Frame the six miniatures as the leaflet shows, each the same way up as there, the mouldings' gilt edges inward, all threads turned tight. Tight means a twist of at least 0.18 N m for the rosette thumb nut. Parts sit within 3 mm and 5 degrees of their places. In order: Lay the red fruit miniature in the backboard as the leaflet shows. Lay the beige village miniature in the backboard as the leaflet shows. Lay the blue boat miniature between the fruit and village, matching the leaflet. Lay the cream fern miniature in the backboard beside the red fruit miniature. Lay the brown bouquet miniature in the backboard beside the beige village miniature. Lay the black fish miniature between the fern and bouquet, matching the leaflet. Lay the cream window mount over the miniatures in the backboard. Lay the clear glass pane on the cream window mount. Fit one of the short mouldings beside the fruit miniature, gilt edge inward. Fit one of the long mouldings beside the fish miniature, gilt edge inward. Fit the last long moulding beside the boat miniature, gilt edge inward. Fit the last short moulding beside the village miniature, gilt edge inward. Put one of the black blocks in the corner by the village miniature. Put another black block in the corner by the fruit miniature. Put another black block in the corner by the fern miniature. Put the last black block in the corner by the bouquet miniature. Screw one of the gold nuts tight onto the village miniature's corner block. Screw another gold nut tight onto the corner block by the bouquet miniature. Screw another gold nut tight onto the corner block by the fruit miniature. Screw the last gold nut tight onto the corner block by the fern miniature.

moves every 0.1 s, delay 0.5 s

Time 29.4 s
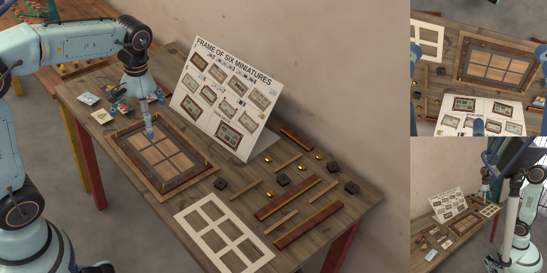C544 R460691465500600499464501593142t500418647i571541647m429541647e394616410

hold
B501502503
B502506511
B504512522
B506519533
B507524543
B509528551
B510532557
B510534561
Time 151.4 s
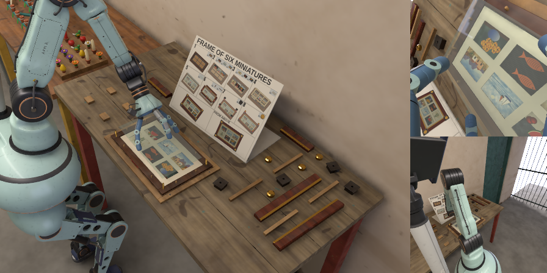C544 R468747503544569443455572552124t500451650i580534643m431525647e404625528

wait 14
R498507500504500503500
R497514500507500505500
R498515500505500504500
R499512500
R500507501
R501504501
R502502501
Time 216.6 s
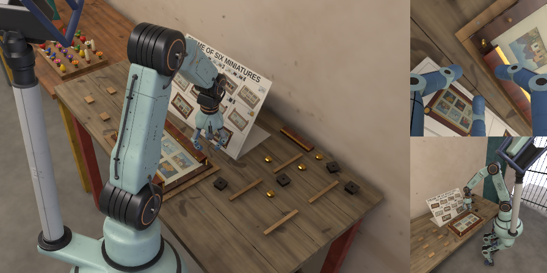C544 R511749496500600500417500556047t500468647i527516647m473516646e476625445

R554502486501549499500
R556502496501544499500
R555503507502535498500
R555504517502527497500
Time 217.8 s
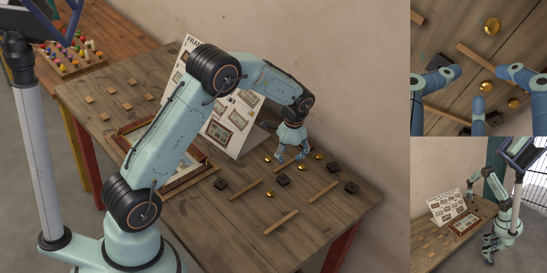C544 R576752488504600505573494568048t500468647i528516647m473516646e507641448

R489501542
R482501538501500499500
R482501531
R485501524
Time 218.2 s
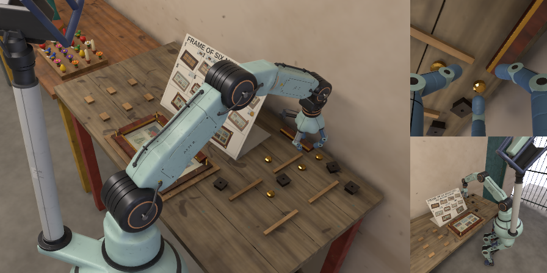C544 R594753504509599507578488561048t500468647i528516647m473516646e519657456

R492500514
hold
hold
R500500500
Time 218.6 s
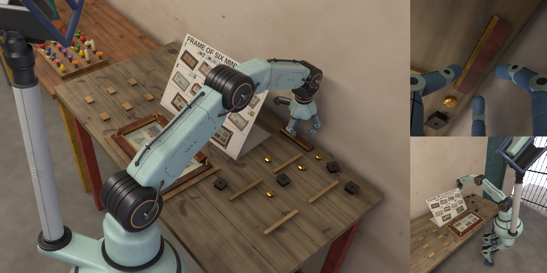C544 R589754522511599508578486561048t500468647i528516647m473516646e518666463

R501501500
R507508496
R512515491
R512518491500499500500
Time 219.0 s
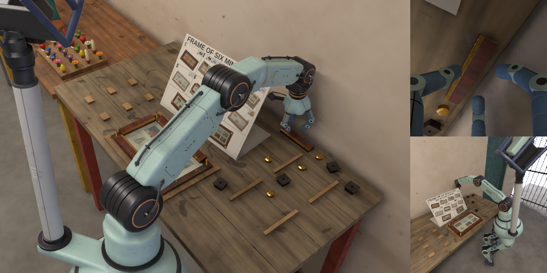C544 R587754526511599508578486561048t500468647i528516647m473516646e517668467

R509518494
R504515497
R501510499
R500506500
R500505500
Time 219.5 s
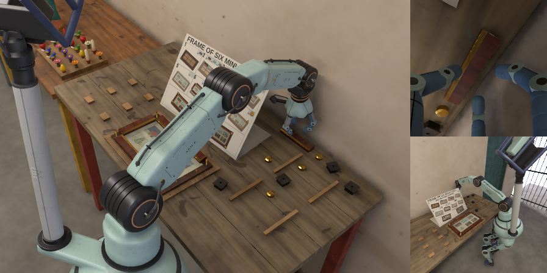C544 R589757525511599509578486561048t500468647i528516647m473516646e519670466

hold
R500502500
hold
hold
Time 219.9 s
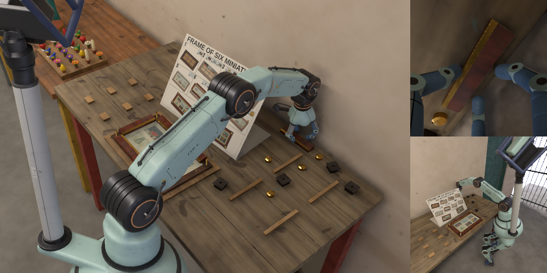C544 R592764523511599509578486562048t500468647i528516647m473516646e521673466

Rt500505500i495497500m504498500
hold
Rt500501500i495497500m504498500
Ri495496500m504497500
Rm504497500
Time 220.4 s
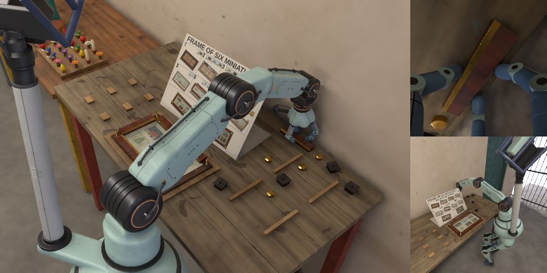C544 R592765523511599509578486562048t500468647i528516647m473516646e521674466

Rt500503499i497498498m502498499
Rt500507498i494496496m505496497
Ri494495496m505496497
Ri495495498
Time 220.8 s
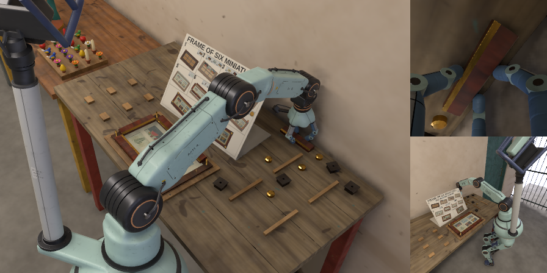C544 R592765523511599509578486562042t500469647i524515647m476515647e521674466

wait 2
R497501493
R495501486
R495501484
R496501486
R497501491
